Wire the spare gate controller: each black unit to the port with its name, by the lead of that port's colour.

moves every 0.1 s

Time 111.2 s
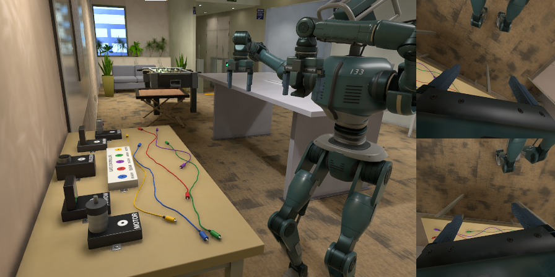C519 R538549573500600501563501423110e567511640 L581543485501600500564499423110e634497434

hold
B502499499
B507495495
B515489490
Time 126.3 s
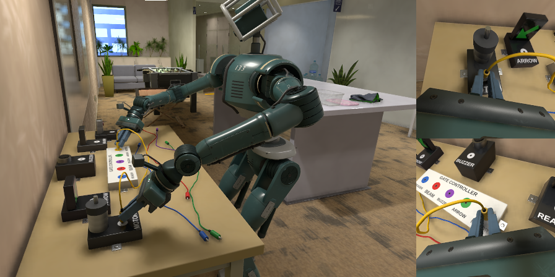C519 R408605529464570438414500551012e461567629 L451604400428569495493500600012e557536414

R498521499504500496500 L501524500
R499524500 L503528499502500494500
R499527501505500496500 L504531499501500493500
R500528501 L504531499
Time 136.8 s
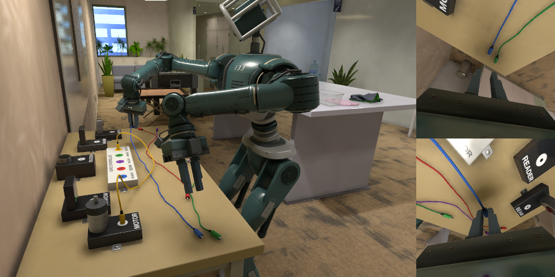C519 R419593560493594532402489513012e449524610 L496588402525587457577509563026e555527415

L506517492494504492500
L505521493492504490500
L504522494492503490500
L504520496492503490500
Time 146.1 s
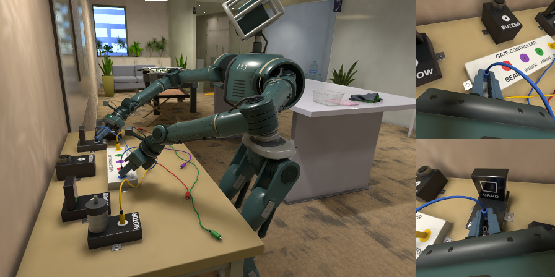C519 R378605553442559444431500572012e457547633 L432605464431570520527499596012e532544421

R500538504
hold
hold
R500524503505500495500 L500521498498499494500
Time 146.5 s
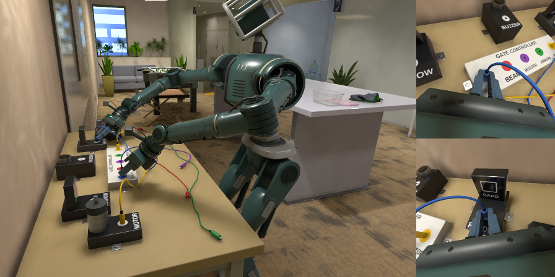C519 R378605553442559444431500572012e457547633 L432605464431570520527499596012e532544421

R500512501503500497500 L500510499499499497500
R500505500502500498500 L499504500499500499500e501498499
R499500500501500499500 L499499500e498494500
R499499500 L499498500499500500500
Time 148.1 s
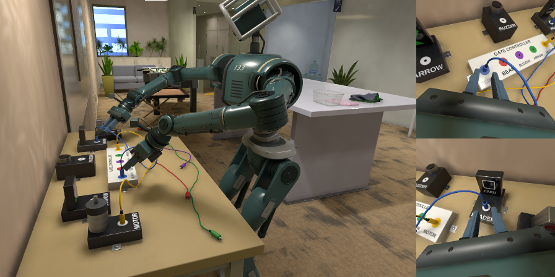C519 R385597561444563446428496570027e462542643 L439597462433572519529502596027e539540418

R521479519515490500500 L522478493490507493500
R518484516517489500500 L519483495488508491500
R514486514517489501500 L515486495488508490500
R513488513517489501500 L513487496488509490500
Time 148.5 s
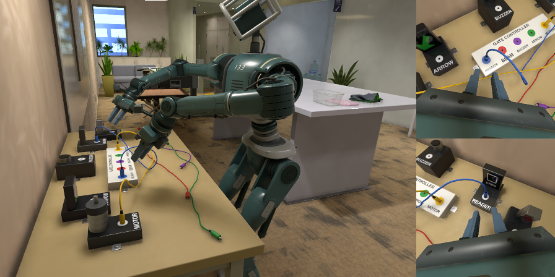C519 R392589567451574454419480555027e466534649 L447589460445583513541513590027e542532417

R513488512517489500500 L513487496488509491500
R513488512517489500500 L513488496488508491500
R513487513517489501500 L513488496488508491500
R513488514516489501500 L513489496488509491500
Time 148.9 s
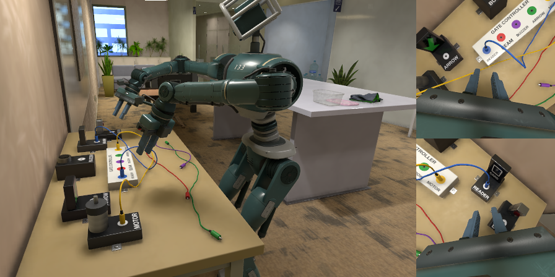C519 R398584573456583466412468534027e467530650 L453584458458591505555521581027e540527418

R513489514516489500500 L514489495487509490500
R512491515517490500500 L514490495487508490500
R511493517517490501500 L514491494488508491500
R509496519517489501500 L516494494488508491500
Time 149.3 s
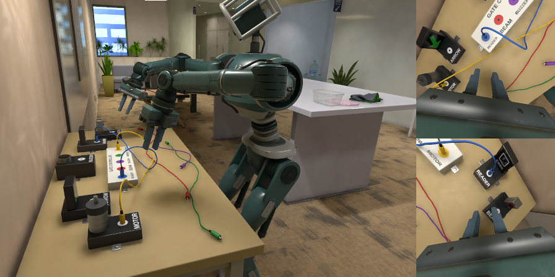C519 R403580580460590481409461511027e468527651 L459580456471595492568526569027e538522419

R508499520517489500500 L517497494488509491500
R507504521517489500500 L517500494488509491500
R506506521516490501500 L517502493488508490500e495492504
R505507521516490501500e502496501 L517504493488508490500e495492504
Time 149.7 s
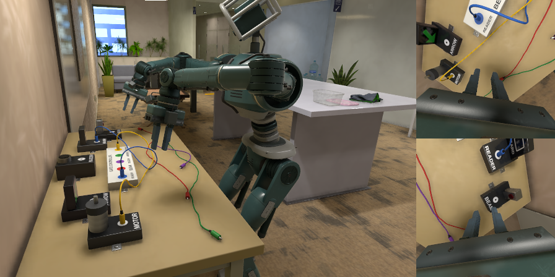C519 R405581588461592495409460490027e469526652 L466580454481596480578527557027e536519420

R504508521517489500500 L516506493488508491500e494495504
R503508520517489500500 L516507493488509491500e495495503
R504509520516489500500 L516508493488509491500
R504508521516489501500 L515509494488509491500
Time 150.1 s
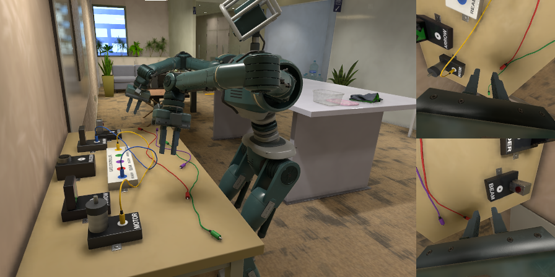C519 R407585597459590513413466463027e470525653 L473583450492593464589523539027e533517422

R504509521517490501500 L515510494488508491500
R503509520517490501500 L515510494488508491500
R503509521517489500500 L515511493488508491500
R504509521516489500500 L515511494488509490500
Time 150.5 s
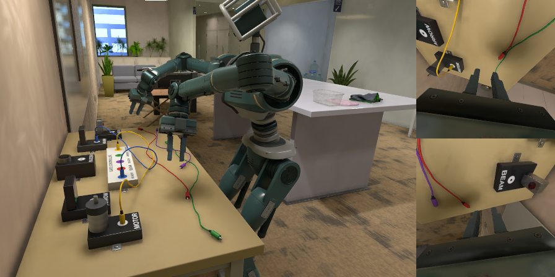C519 R409588606455585528421477443027e470526654 L480587448499586449596516524027e530517424

R504509521516489501500 L514512494488509490500
R504510521516489501500 L513513495488508491500
R504510521516490501500 L512515495489507492500
R504513522515491501500 L511519496490507493500
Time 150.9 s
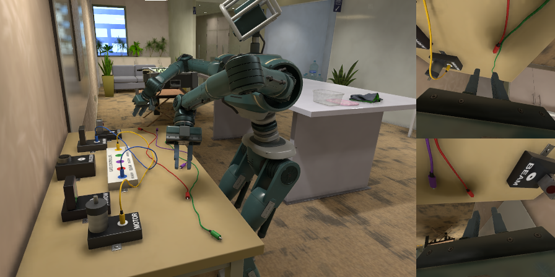C519 R410592615449576540431491428027e473528656 L485593446503576435599506511027e524519426

R504517523513492500500 L509521496492506494500
R504520520509494500500 L506522498494504496500
R503521514505496500500 L503520499497502497500
R502518509 L502516499
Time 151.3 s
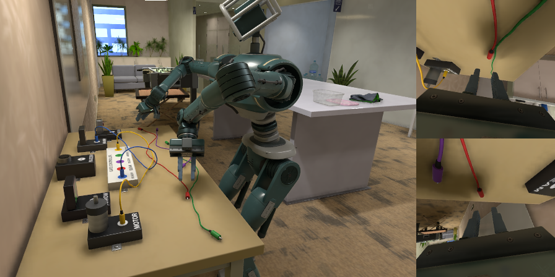C519 R411601623445571544438500422027e475531658 L487602445504571429600500505027e519524429

R501512505501500500500 L501511499
R500506502
R500502500
hold
L500500500
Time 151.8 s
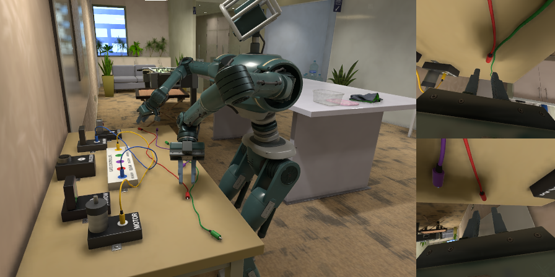C519 R412603624445571545437501422027e475532658 L488604445504571430600500505027e518525429

hold
hold
R499506501 L500506499500500500493
R498512502 L501512498500499500500
R498517502 L501517498500498500500
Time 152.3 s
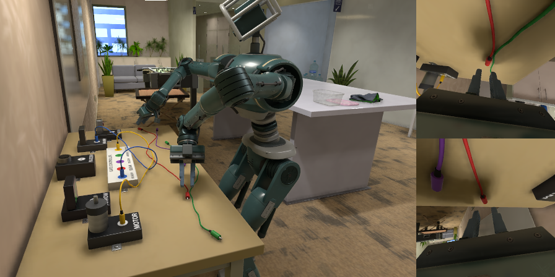C519 R411606625445571545437501422027e474532658 L488607444504571430600500506020e518527429

R498518500499499501500 L500518499500498500500
R500517500 L500516500
R500514500 L500513500500499500500
R500510500 L500509500
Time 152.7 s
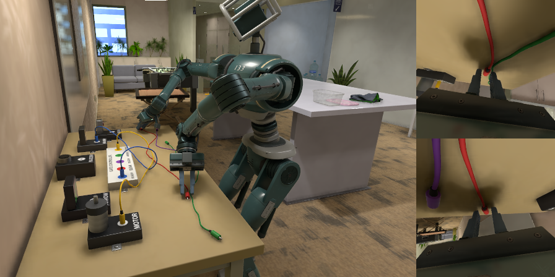C519 R411613624444571544438499422027e472534656 L488613444506571429600500508020e516531430

R500507500 L500506500
L500505500
hold
hold
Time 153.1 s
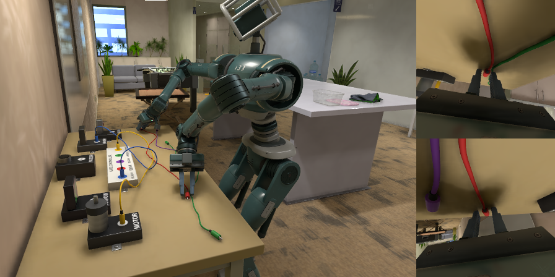C519 R411614625444570544438499422027e472535656 L488613444506570429600500509020e516531430

R500502500500500499473 L500502500501500500480
R500501500 L500501500
L499501500
hold
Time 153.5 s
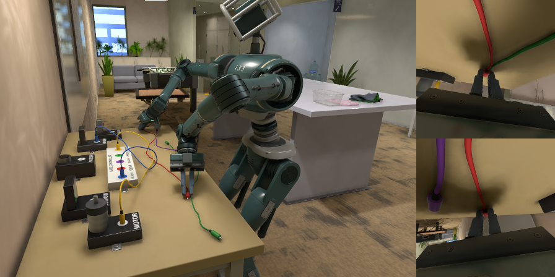C519 R411614625444570544438500422012e472535656 L488613444506570429600500509012e516531430

R498501498499500500500
R499501499
hold
hold
R498494498 L498496500e500494500
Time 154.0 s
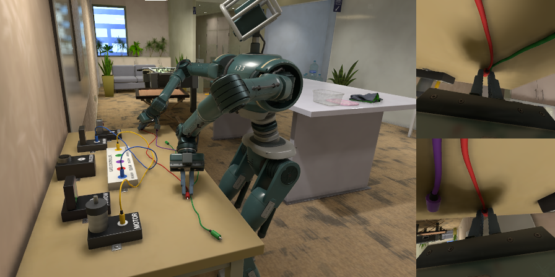C519 R411614625444570544438500422012e472535656 L488613444506570429600500509012e516531430

R497488497499500500500 L496489501
R497482496495504500500 L495480502502499501500
R498481495491508500500 L495473504503498503500
R497482495488510501500 L493469505507496505500
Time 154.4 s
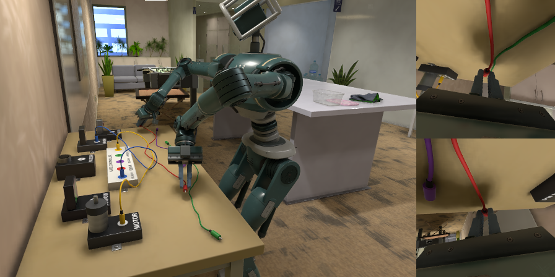C519 R410607623447574542434494426012e473532657 L486606445505573431599502510012e518526429

R498486496486511501500 L493470504510494506500
R498489496485512501500 L493474504512493507500
R498490496485513500500 L493478504512493508500
R497491495485512500500 L491481505512493509500
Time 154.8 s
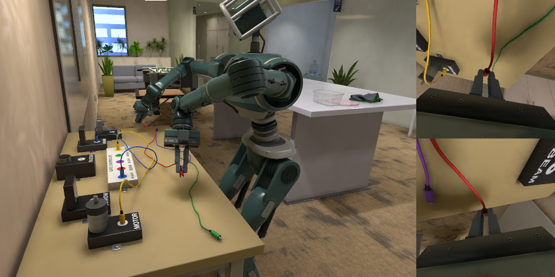C519 R409602621453581534422479441012e476531659 L483594447503583444597510520012e526521424

R497491495485512501500 L490483506512493508500
R498491495485512501500 L489484507513492508500
R497491494485512501500 L488485508513492508500
R497492494485512500500 L487486509512493508500
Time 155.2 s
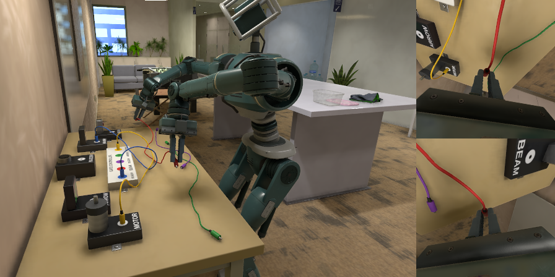C519 R408598619457587523413467462012e478531661 L479587450497592461593517534012e533519422

R497493494485512500500 L486488510512493508500
R497493493485512501500 L485489511513493508500
R497494493485512501500 L485490511513493508500
R497494492485512500500 L486490511512493508500
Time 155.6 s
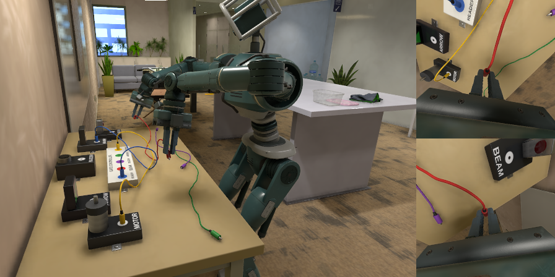C519 R407595616459591511409461486012e480531663 L472582454489597477586521546012e536520420

R497494492485512500500 L485491511512493509500e507499498
R497494492485512501500 L484492511512493509500
R497495492485512501500 L484494511512493508500
R497495492485512500500 L484495512513493508500
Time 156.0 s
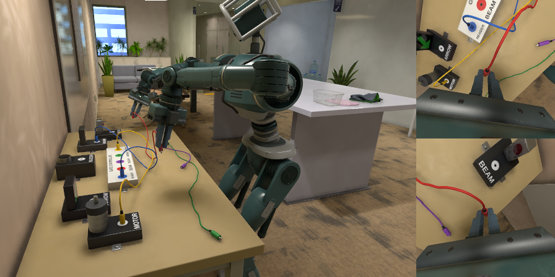C519 R405593612459591497409460511012e482532664 L466579459478597492578522559012e538520420

R497496492485512500500 L483497512513493508500
R496496491485512501500 L483499512513493508500
R496496491485512501500 L483501512512493508500
R496497491485512501500 L483504511512493508500
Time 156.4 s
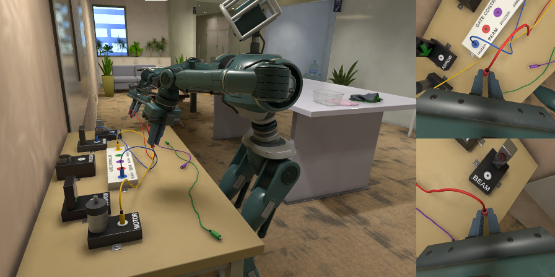C519 R404591609457589485414465536012e484533665 L458578464467594507568519571012e539523419

R496498491485512500500 L483506510513493508500
R495499491485511500500 L484509509513493509500
R494499491485512501500 L485511509512493509500
R494500491485512501500 L486512509512493508500
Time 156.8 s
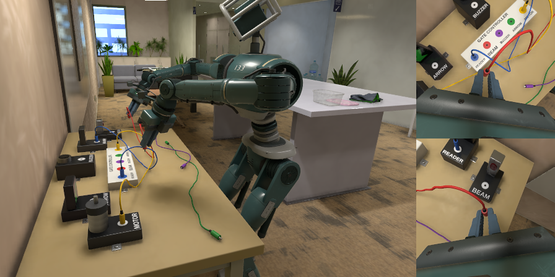C519 R402591605453584473422475557012e485534666 L451582468454587519558513580012e540528418

R494502492485512501500 L486513508513493508500
R494503493485512501500 L486514508512493508500
R494505493485512500500 L486515508511493507500e498511500
R494505493486510500500 L485517509510495506500e493510501
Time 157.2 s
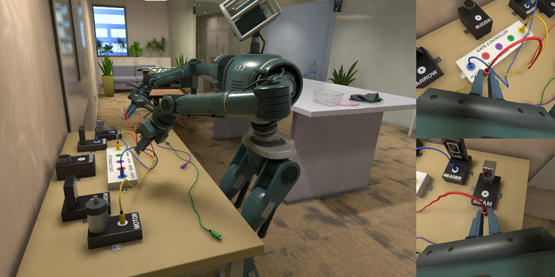C519 R399592602447577464434489575012e486535667 L445588471442576528548505587012e540534418

R493507494488509500500e497500499 L484519508508496505500
R491508493491507501500e492499496 L485517507505497504500
R491509492494505501500e490499494 L488513507
R492510493497503500500 L491511505
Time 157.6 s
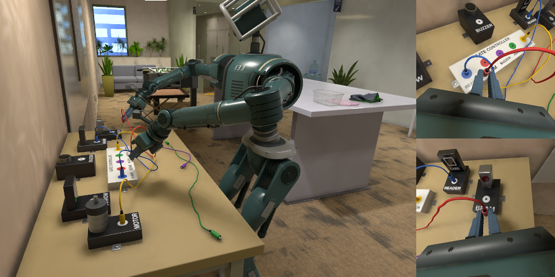C519 R396595599442571460442499582012e484535665 L439595474437571531544500590012e535538419

R494507496 L493506503
R497504498 L497503501
hold
hold
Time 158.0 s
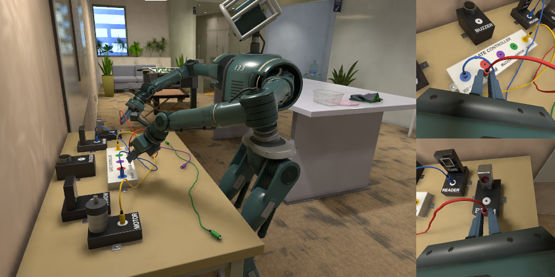C519 R394597597442571460444500583012e482535664 L437597475436571531544500590012e533538420

hold
hold
hold
hold
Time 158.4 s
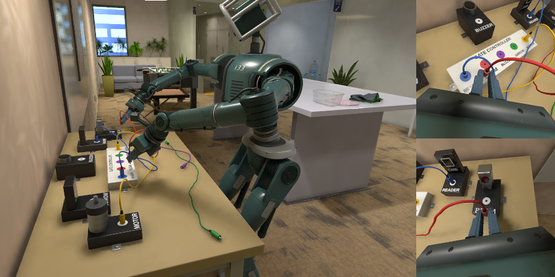C519 R394597597442571460444500583012e482535664 L437597475436571531544500590012e533538420

R495500498 L496500502
R490500495 L491501504
R486501492 L486503506
R484503490 L484506507
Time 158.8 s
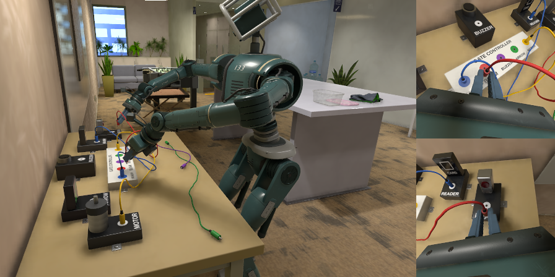C519 R390598595442571460444500583012e479535662 L433598477437571531544500590012e530539422

R484505490 L485508507
R486506492 L488509506
R490507495 L492509504
R494508497 L495509503
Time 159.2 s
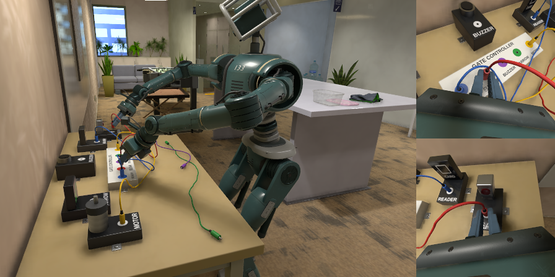C519 R384600592442571460444500583012e473536657 L428602479437571531544500590012e525541425

R497507497 L497507502501500500500
R498506498 L498506501
R499506499 L499507501
R499507499 L499507501
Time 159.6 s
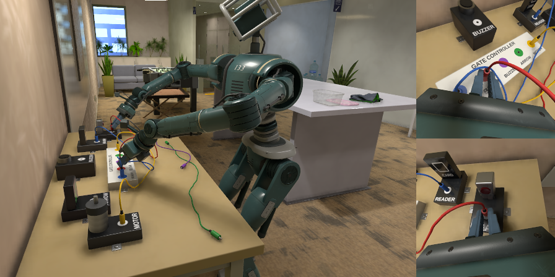C519 R384603591442571460444500583012e471537655 L427604479436570532544500590012e524543425

R498507501 L499509500499500499500
R499509503500500499500 L499512498499500498500
R501512503501501498500 L501515498499500497500
R503514502502501497500 L503517499499499496500
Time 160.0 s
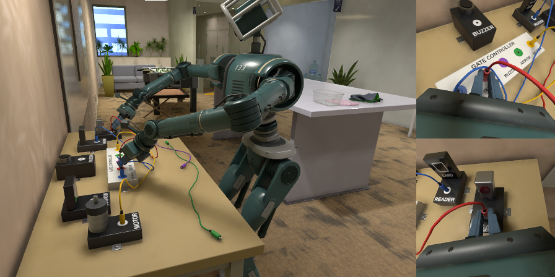C519 R384604591441570460444500583012e471538655 L427604479435569532545500590012e524543425

R503517501 L503520501
R503520499502500495500 L501522502498500495500
R501524500503500494500e493501493 L500526502498500494500
R501529501e492501492 L499530500498500493500
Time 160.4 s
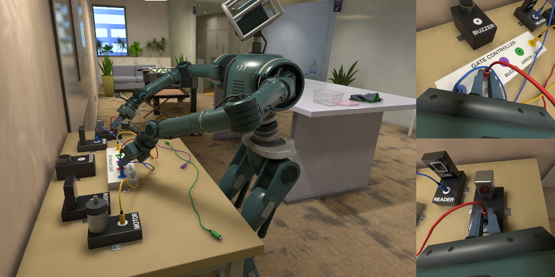C519 R383604591440570460444500583012e470538654 L427605479435570531544501590012e523544426

R501533503504500493500 L500535500499500492500
R503537504504500492500 L502539499498500491500
R503537504 L502537499
hold
